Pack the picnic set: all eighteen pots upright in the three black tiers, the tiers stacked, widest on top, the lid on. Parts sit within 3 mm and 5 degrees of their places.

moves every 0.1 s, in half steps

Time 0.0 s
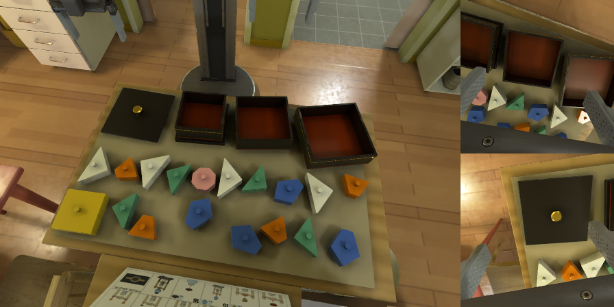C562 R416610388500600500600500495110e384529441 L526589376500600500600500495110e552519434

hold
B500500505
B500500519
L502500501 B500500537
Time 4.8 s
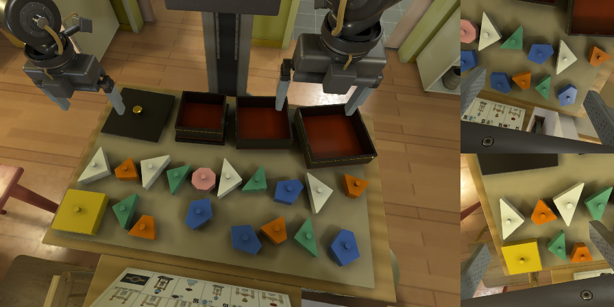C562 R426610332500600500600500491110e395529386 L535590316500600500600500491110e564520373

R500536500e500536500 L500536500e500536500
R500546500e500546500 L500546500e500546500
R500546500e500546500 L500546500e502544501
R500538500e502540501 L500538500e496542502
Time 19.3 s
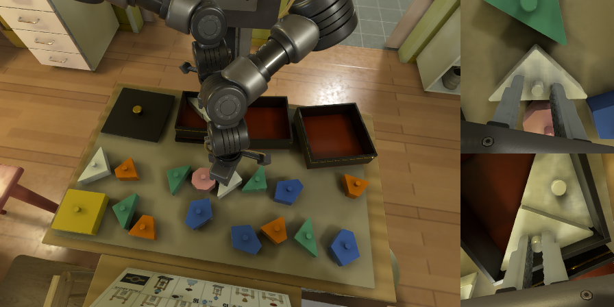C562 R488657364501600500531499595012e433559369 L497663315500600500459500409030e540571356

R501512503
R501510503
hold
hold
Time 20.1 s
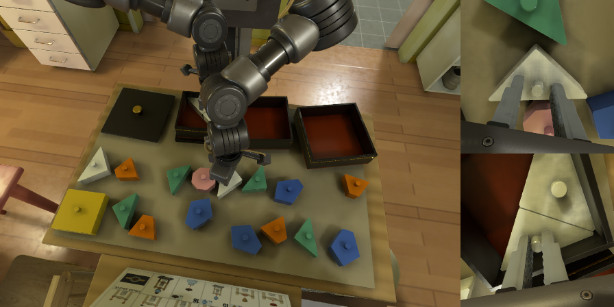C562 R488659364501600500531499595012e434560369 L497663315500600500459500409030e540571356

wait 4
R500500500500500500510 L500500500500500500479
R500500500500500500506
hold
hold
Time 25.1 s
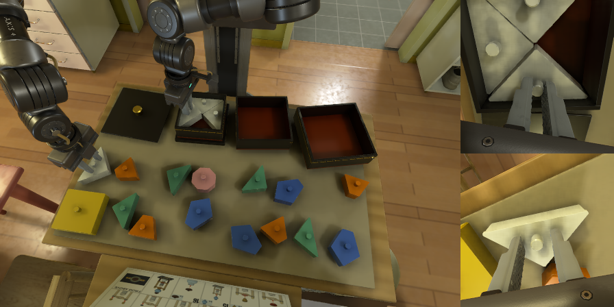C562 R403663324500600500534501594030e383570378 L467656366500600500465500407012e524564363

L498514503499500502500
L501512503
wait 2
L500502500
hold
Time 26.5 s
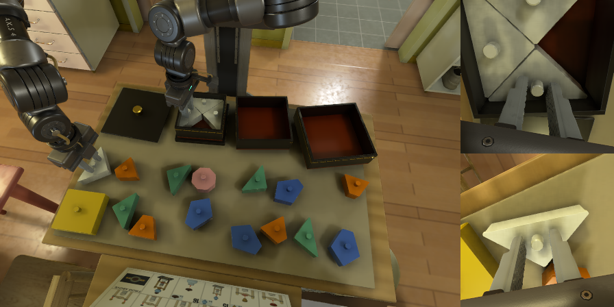C562 R403663324500600500534500594027e383570378 L467658366500600500465500407022e524566362

hold
hold
hold
R502494501500500500497 L502494501
R502482501500500500497 L502478501
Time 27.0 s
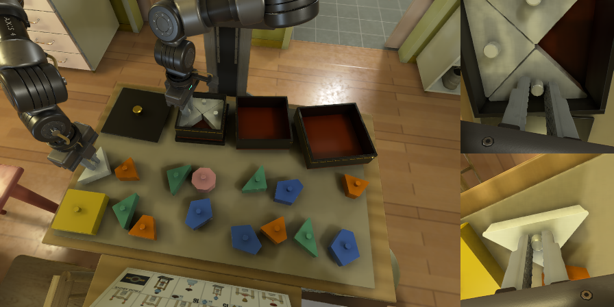C562 R403663324500600500533500594012e383570378 L467658366500600500465500407018e524566362

R502462501500500500497 L502458501
R505440503500500500505 L503438499
R516426508500498500500 L516434493500498500500
R540434515500494500500 L538452484500496500500
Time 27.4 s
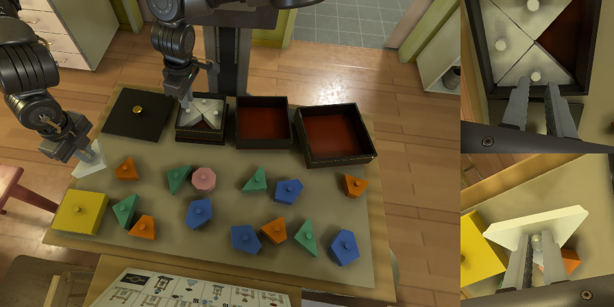C562 R405651325500600499533501595012e384564380 L469646365500600500465500406018e527558364

R556452523500484500500 L561478474500494500504
R563470524502472501500 L582498461500488500500e575484485
R561482523502464501500 L597508456500482500500e586476489
R557488521500462500500 L603510455500478500500e592486488
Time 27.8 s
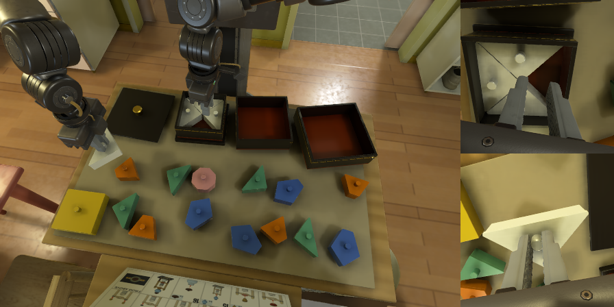C562 R418645330499600500513500599012e387558380 L486646357499600500474499403022e542554361

R552490522500460500500 L603508455500478500500e594500487
R550490521501460498500 L601510454501478498500e593508489
R550490521501460498500 L601510454500478500500e590510494
R551488520500462500500 L601512454500478500500e590510499
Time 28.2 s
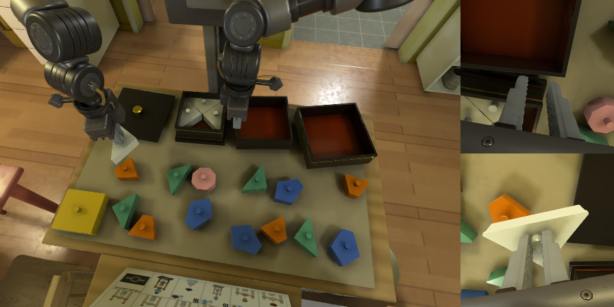C562 R428644334500600500485500599012e390555380 L507648348499600500490500401022e561555359

R552488522500462500500 L597514456500480500500
R552490522500460500500e527480498 L590518461500484500500
R550492521500460500500e527480498 L568524469500490500500
R549494520500462500500e528484496 L538530484
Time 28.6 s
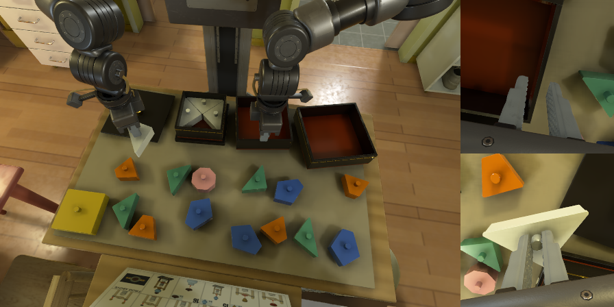C562 R439642338500600500458500591012e396551379 L523652341499600500500500400022e577559359

R549494520501462498500e528488496 L513526494
R549496520501460498500 L503514499
R550496521500460500500 L500504500
R552498522500460500500
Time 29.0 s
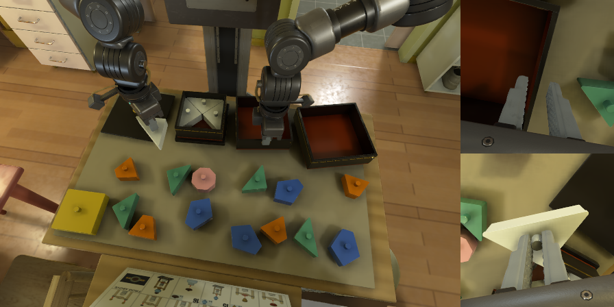C562 R449641343500600500434500576012e402549378 L524655340499600500500500400022e578561359

R553498521500462500500
R551500520500462500500
R550500521500460500500
R552500522499460497500
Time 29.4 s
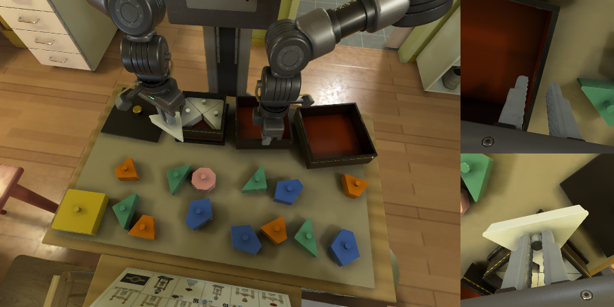C562 R459641347500600500416500554012e409547377 L524655340499600500500500400022e578561359

R552498522499462497500
R550498521500462500500
R550500521500462500500e546488498
R553500521500460500500
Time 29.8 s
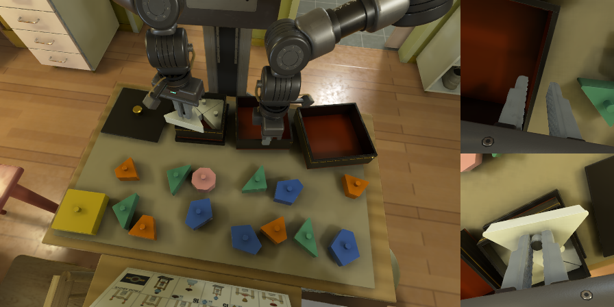C562 R470641351501600500404501530012e417546376 L524655340499600500500500400022e578561359

R547504519500464500500
R537508516500470500500
R523510509500478500500
R510506504
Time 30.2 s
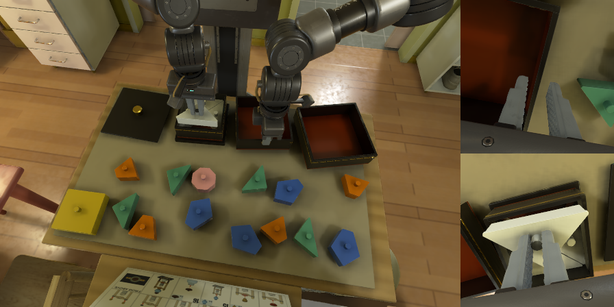C562 R477643354500600500401500510012e424545376 L524655340499600500500500400022e578561359

R502502501
hold
hold
R499510502497498498500 L500508500
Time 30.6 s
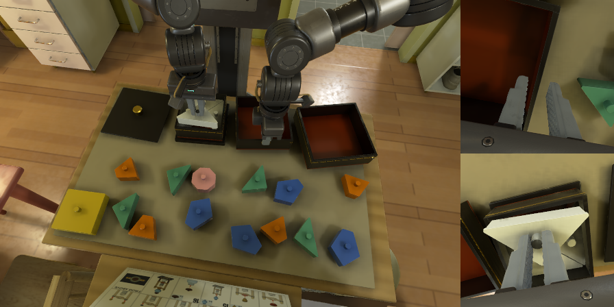C562 R477643354501600500400501510012e424546375 L524655340499600500500500400022e578561359

R498520503494496494500 L500518500
R498530503 L500530500
R499532502 L498536499
R499534497 L500538500
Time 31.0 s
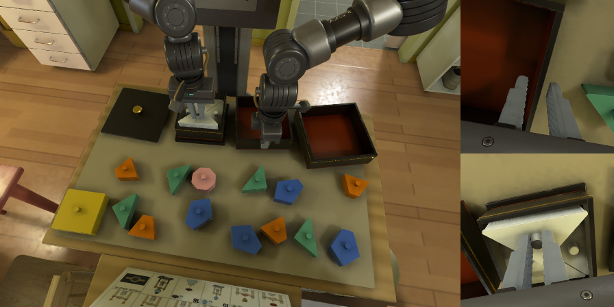C562 R476648355503600498400504508012e422549374 L524660340499600500500500400022e577565357

R502528497 L503536499
R499526497 L500528500
R499524497 L499520502
R499522497
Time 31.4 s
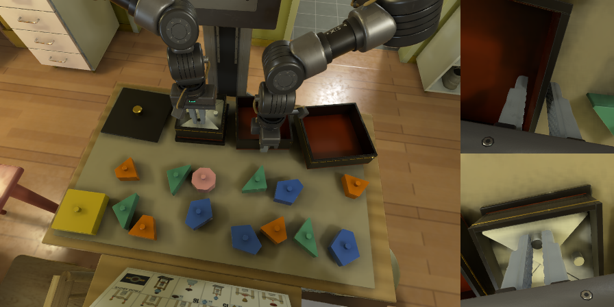C562 R477655355503600498400503508012e423553372 L524666341499600500500500400022e577569356

R500518496
R500514496
R499510497
R499506497
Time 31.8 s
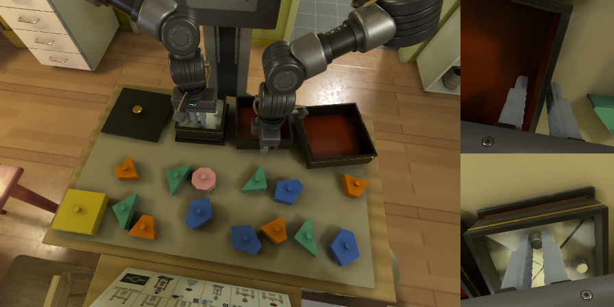C562 R477657354503600498400503508012e423556371 L524666341499600500500500400022e577569356

hold
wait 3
R500500500500500500500
hold
hold
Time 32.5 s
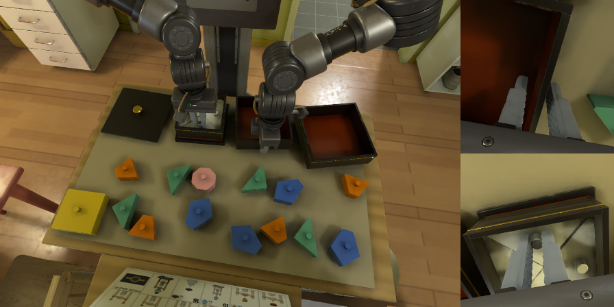C562 R477657354503600498400503508012e424556371 L524666341499600500500500400022e577569356

hold
L500500500
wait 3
R500500500500500500510 L500500500500500500478
R500500500500500500506
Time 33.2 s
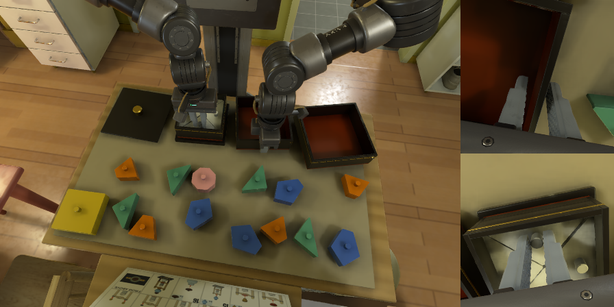C562 R477657354502600498400503508015e424556371 L524666340499600500500500400022e577569356

hold
hold
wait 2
R500496500 L500496500
R498480499498500499500 L500486500
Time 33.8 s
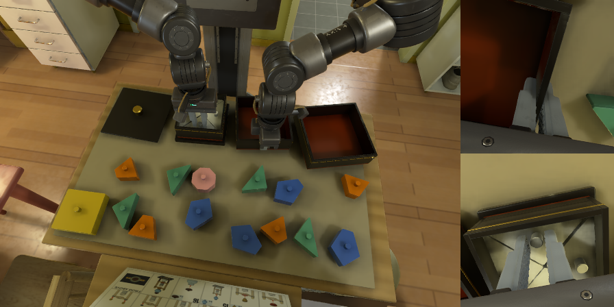C562 R477657354503600498400503508018e424556371 L524666340499600500500500400005e577569356

R497460498 L499470502
R496440495 L499448502
R489434487 L499430502
R474454465497496501500 L495420501501500498500
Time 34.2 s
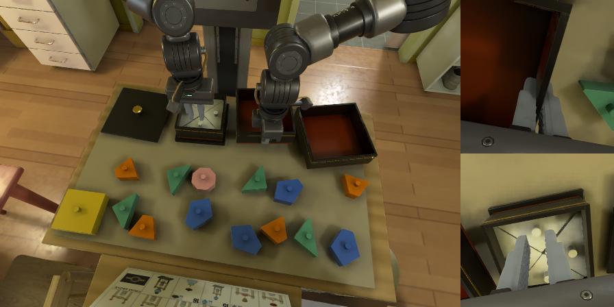C562 R475645352503600497400503508018e421549374 L524655340499600499499499400005e578563358

R456482445497490501512 L487420502
R443504425495482501500 L467436503
R435512415490474501500e474506500 L447458505e455468505
R430516411488468500500e474508500 L423478507500504500500e430482499
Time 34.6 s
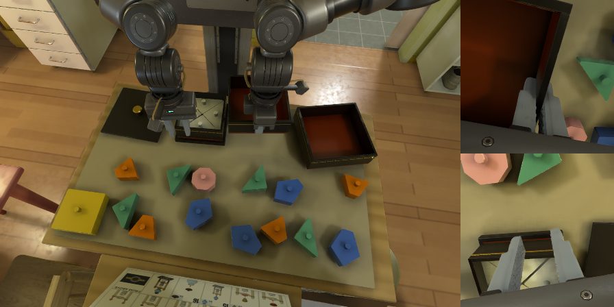C562 R464646336503600493400503493030e416549375 L516644341500600499499499400005e573555360

R430516411488466500500e473514498 L407492511500506500500e414494494
R432514412487466499500e465530492 L397500512502506501500e405502494
R432514412487466499500e460542489 L392500511502506501500
R432516412487468499500e461550488 L395500511500508500500
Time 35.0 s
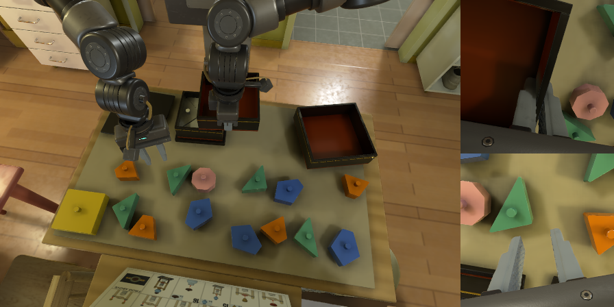C562 R451648320506599486404502472030e409554373 L498643343500600500496500400005e554554360

R434516413487468499500e470548488 L399500511500508500500
R434514413488468497500e475550487 L411500511500506500500
R436516414488468497500e483556485 L427504509500504500500
R438520417490474496500e499558483 L452512506
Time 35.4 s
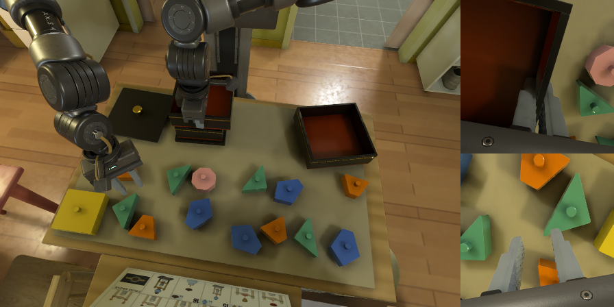C562 R436652300513597480414501449030e404565371 L478644345500600499491499400005e536556362

R448526431492482498500e511556481 L476516502
R469530455496490500500e515552483 L493510500
R489530479
R499520495
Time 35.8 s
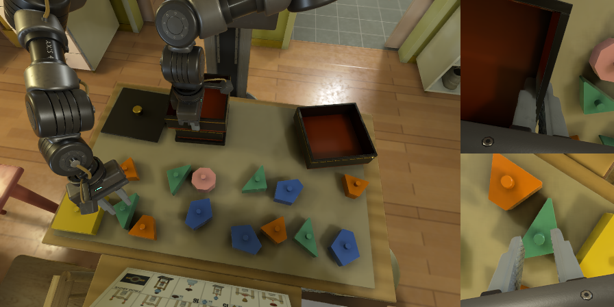C562 R430658292515597479418500443030e407575368 L476646345500600499491499400005e532558362

L501496503502500501500
hold
hold
R502502501 L502502501
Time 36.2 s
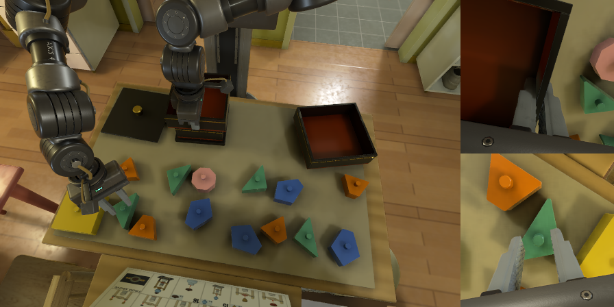C562 R430659292514597479417500443030e407576367 L476646345500600500491500400005e533558362

R500508500 L502508501
R500516500 L501512503502502501500
R500520500 L499514502
R501518498 L500512500
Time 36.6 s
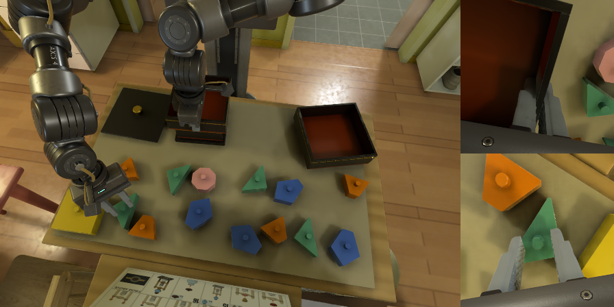C562 R430662292514597479417500444030e407578367 L476649345499600500490500401005e533559361

L500510500
R502502501 L499508502
R501500503 L499506502
hold
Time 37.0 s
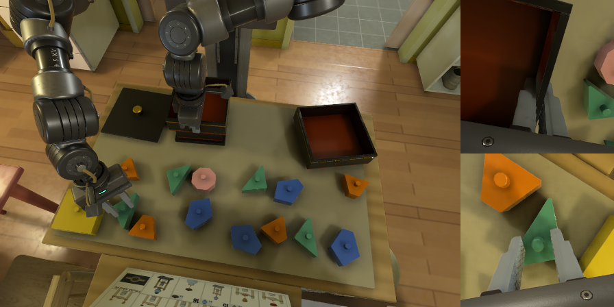C562 R430663292514597479417500444030e407578367 L476650345499600500490500401005e533561361

hold
hold
R500500500500500500479 L502502501500500500515
hold
hold
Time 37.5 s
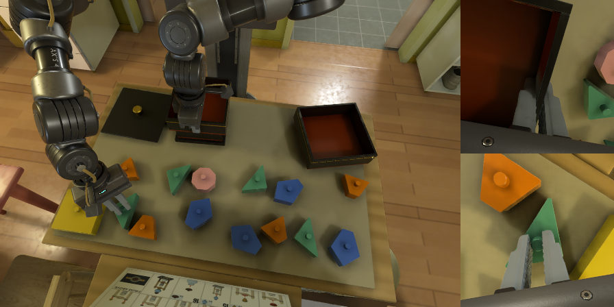C562 R430663292514597479417500444012e407578367 L476650345499600500490500401005e533560361

hold
hold
R500500500500500500497
R500500500500500500497
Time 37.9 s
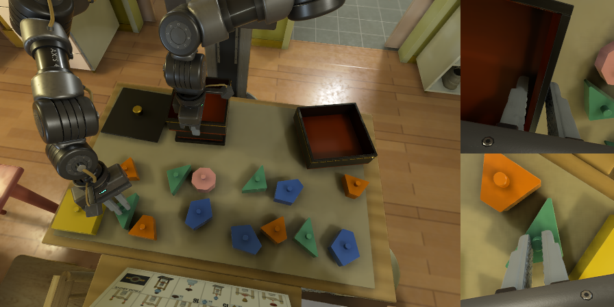C562 R430663292514597479417500444012e407579367 L476651345499600500490500401020e533561361

R500500500500500500497
R500492500500500500497 L500488500
R502478501500500500497 L500470500
R502456504500500500497 L500444500
R503432507500500500497 L500416500
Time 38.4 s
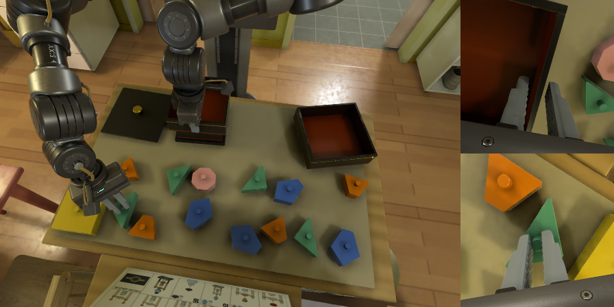C562 R430659292514597479417500444012e407576367 L476645345499600500490500401020e534557362

R511422521500496500497 L507410497e506434529
R525424543500492500497 L514424492e509434531
R536434564500484500497 L533454476500498500500e523456516
R543446575500474500497 L555488456500494500500e540488496
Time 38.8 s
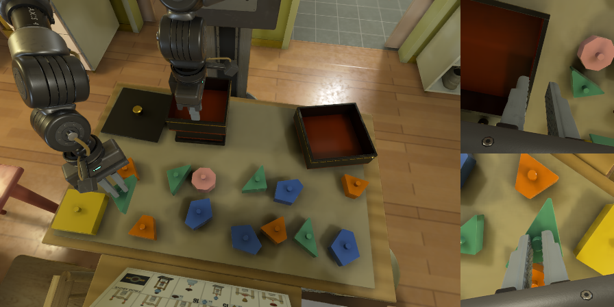C562 R434645298515597479420500440012e401564372 L478630344499600500490500401020e536545367

R547454580500464500497 L574518440500492500510
R549456581501462498497 L583536433500490500500
R549456584503462499505 L585546435500488500500
R547456588503460499500 L581554437498486499500
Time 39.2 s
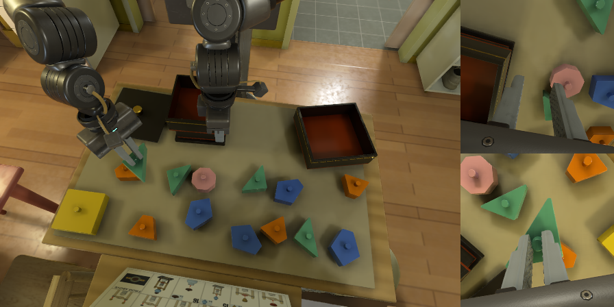C562 R443636314520596483436500423012e394555378 L493634332499600500496500400030e547549363

R547458588500460500500 L580560439499486497500
R549464589500462500500 L578562438498486499500
R551476590503462499500 L573564442500488500500
R552486591503460499500e501476514 L568566446500490500500e525542482
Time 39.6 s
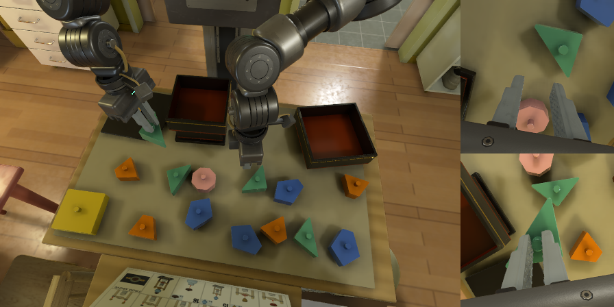C562 R453628332523597488459499409012e391548383 L509647319500600500506500400030e555559358

R550496587502462501500e504480509 L550560460
R548500583500466500500e506486506 L527550479498498499500
R538506565501472498500e504494500 L509532494
R524510545501480498500 L500516500
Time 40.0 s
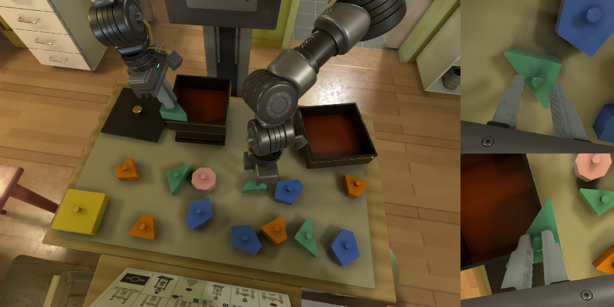C562 R463627351525597495485499401012e392545385 L518659312500600500509500400030e557566355

R513510522501488498500 L498502499
hold
hold
hold
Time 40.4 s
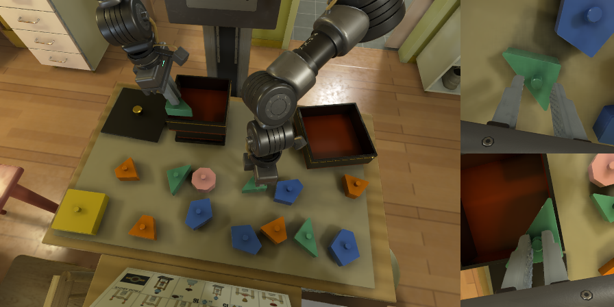C562 R465629353526596497490500400012e392545384 L518659312500600500509500400030e557566355

hold
R503510502 L499508502500498500500
R507522504 L500518500
R505532503 L500522500
R502536501 L500518500
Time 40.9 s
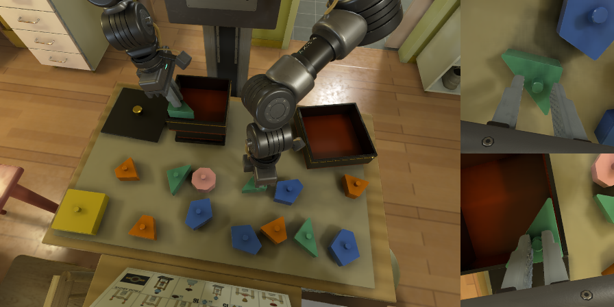C562 R465632354526596497490500400012e393548382 L518662312500600500510500401030e557568355

R500534500 L500510500
R499528502
R497524501 L500500500
R498526499
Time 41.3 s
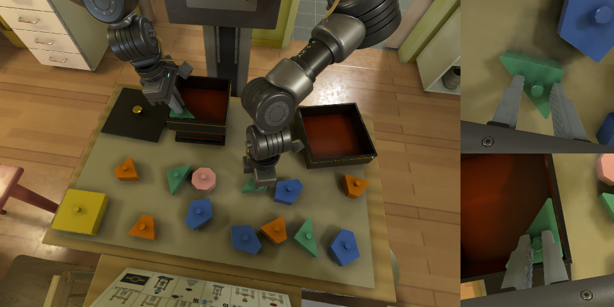C562 R465639354526596497490500400012e393552380 L518663312500600500510500401030e557569354

R498524496
R495520497
R497514498
R498510499
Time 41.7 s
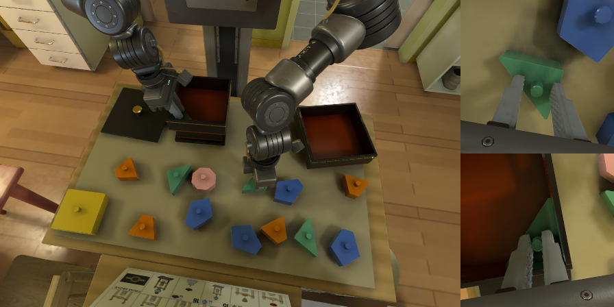C562 R465643353526596497490500400012e393555379 L518664312500600500510500401030e557569354

R500506500
hold
hold
R500502500499500502510 L500500500500500500479
R500502500499500502506
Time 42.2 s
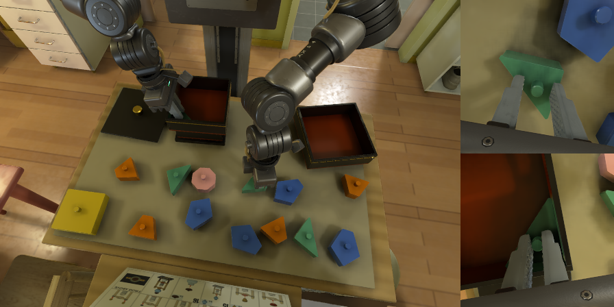C562 R465644353526597497490500400012e393555379 L518663312500600500510500401030e557569354

hold
hold
hold
hold
R500490500 L500492500500500500497
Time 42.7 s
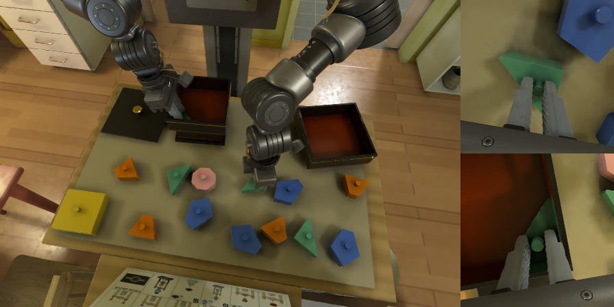C562 R465644353525597497490499400018e393555378 L518663312500600500510500401012e557569354

R500474500 L500480500500500500497
R500452500 L499458502500500500497
R499434497 L497434505500500500497
R498438485502502501500 L490416517500500500497
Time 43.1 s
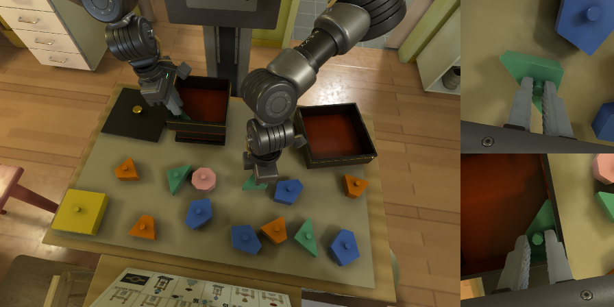C562 R465636353526597497490499400018e393550381 L517656312500600500510500401012e557564356

R497460463501504503500e519474507 L477406533500504500497
R495490439501510505512e538488491 L466408547500508500497
R495512417502520513500 L457414558500510500497
R494532410504526516500 L450424566500512500497
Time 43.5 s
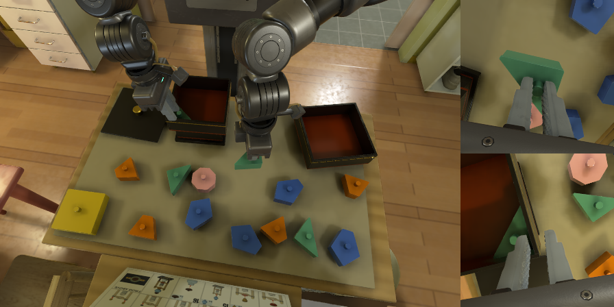C562 R464631344523597497485500401018e400547380 L512639320500600499507499400012e558551361

R494552414505530519500 L445438574501512498497e481448528
R493566423505530519500 L441456581503512499497e475458525
R493574428505530519500 L435474587502512501505
R494576433506526518500 L436490585502512501500
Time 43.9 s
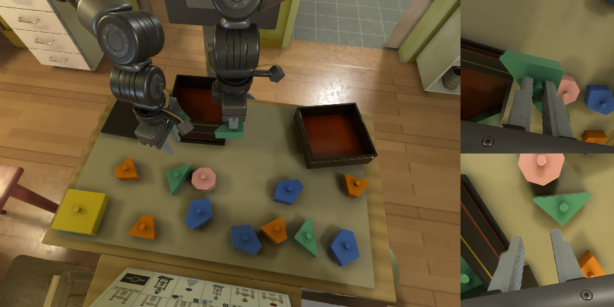C562 R463642327509600497466501406030e417555372 L501628335500600499498499400012e553543366

R497578440505522515500 L443500578500512500500
R498570457504516509500 L456506560500508500500
R496554479 L472512539502506501500
R497534493499502502500 L485512521
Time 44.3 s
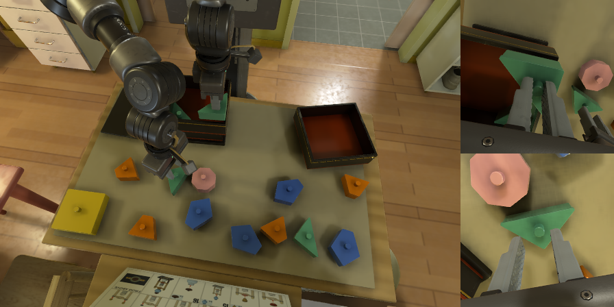C562 R462657316501600501453501412030e430567367 L490629350500600499491499400012e548542366

R500516500 L495506509
hold
R502500501
hold
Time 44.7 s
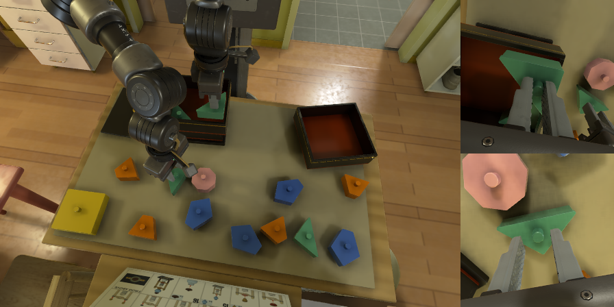C562 R462659316500600500453500412030e430568366 L489629351500600500490500400012e548543366

L499502502
R500508500 L498510503
R500518500 L497520505
R500522500 L498530503
